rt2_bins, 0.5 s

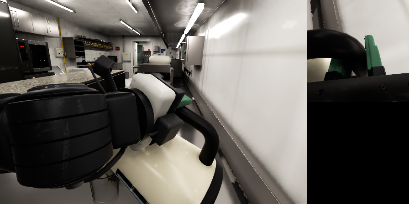R 585 -963 275, 97 21 -10, 17 -38 91, 23. Camera 389 -1144 358, 60 75 -28, 78 -62 2

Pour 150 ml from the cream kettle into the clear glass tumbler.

0 128 128 128 126 129 128 255
